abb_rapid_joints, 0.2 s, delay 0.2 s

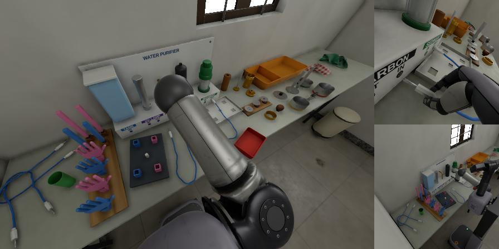R joints 117 -10 -25 98 95 11 3, 537 -345 43, 39 0 -92, 0 -100 0, 4, tips 13 26 104, 13 49 105, 6 38 53, -8 36 47. Torso joints 808. Base. Head -29 53. Camera 116 -37 623, 53 -29 -80, -48 -87 0
MoveAbsJ [116.9,-10.4,-25.2,98.5,94.9,11.1,2.9], vmax, fine, tool0;
g_MoveTo 4.4;
Set_thumb [13.4,26.3,104.2];
Set_index [13.2,48.9,105.4];
Set_middle [5.7,37.7,52.5];
Set_ring [-8.3,35.9,47.0];
Set_torso [808.2];
Set_base [0.0,0.0,0.0];
Set_head [-29.0,53.0];

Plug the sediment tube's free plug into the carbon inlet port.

MoveAbsJ [118.5,-2.9,-17.5,93.7,106.2,22.0,-12.3], vmax, fine, tool0;
g_MoveTo 0.0;
Set_thumb [14.0,36.3,101.4];
Set_index [14.4,39.4,101.6];
Set_middle [5.7,37.7,52.4];
Set_ring [-8.2,35.7,47.2];
Set_base [-0.2,0.1,0.0];
Set_head [-29.1,52.9];
